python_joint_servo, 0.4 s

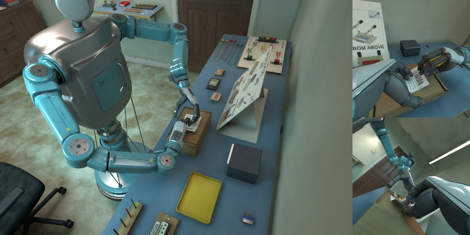R joints 69 33 -84 62 -6 59 67, 533 -53 109, 3 79 -61, 3 61 79, 18, tips 16 29 125, 21 62 126, 5 61 125. L joints 80 36 -91 106 51 -43 101, 503 -3 107, -16 -67 -72, -98 1 21, 63, tips 15 -7 125, 21 -86 125, 4 -84 125. Torso joints 298. Base. Camera 776 -613 783, -32 63 -71, 92 39 -6
right.servo_j([1.196, 0.571, -1.464, 1.074, -0.101, 1.032, 1.175])
right.gripper.move(0.018)
right.move_thumb(0.016, 0.029, 0.125)
right.move_index(0.021, 0.062, 0.126)
right.move_middle(0.005, 0.061, 0.125)
left.servo_j([1.400, 0.623, -1.583, 1.851, 0.884, -0.745, 1.760])
left.gripper.move(0.063)
left.move_thumb(0.015, -0.007, 0.125)
left.move_index(0.021, -0.086, 0.125)
left.move_middle(0.004, -0.084, 0.125)
torso.move(0.298)
base.move(0.000, 0.000, 0.000)

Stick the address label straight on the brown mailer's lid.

right.servo_j([1.206, 0.629, -1.459, 1.058, -0.102, 1.104, 1.193])
right.gripper.move(0.014)
right.move_thumb(0.015, 0.032, 0.125)
right.move_middle(0.005, 0.062, 0.125)
left.servo_j([1.395, 0.615, -1.594, 1.832, 0.910, -0.743, 1.747])
left.gripper.move(0.069)
left.move_thumb(0.016, -0.007, 0.125)
left.move_index(0.021, -0.085, 0.125)
left.move_middle(0.000, -0.095, 0.127)
